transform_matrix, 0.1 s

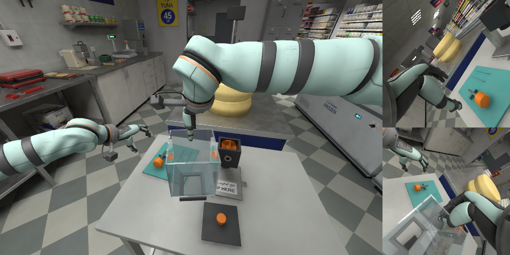R 501 26 291, -14 -1 -99, 98 14 -14, 0, tips 14 34 104, 18 43 104, 3 43 104. L 600 217 180, 34 -17 -92, -78 49 -38, 61, tips 13 -3 105, 18 -76 106, 3 -76 105. Base. Head 3 23. Camera 189 6 530, 83 5 -56, 5 -100 -1
right matrix: -0.137 0.981 -0.140 0.501 0.991 0.136 -0.014 0.026 0.006 -0.141 -0.990 0.291; gripper: 0.000; thumb: 0.014 0.034 0.104; index: 0.018 0.043 0.104; middle: 0.003 0.043 0.104
left matrix: -0.516 -0.785 0.343 0.600 -0.856 0.490 -0.167 0.217 -0.036 -0.380 -0.924 0.180; gripper: 0.061; thumb: 0.013 -0.003 0.105; index: 0.018 -0.076 0.106; middle: 0.003 -0.076 0.105
base: 0.000 0.000 0.000
head: 0.052 0.403

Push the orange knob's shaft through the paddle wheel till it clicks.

right matrix: 0.004 0.988 -0.154 0.506 1.000 -0.004 0.002 -0.026 0.001 -0.154 -0.988 0.322; thumb: 0.021 0.076 0.071; index: 0.015 0.016 0.085; middle: 0.005 0.031 0.096
left matrix: -0.653 -0.623 0.430 0.594 -0.727 0.675 -0.125 0.213 -0.212 -0.395 -0.894 0.156
head: 0.049 0.404
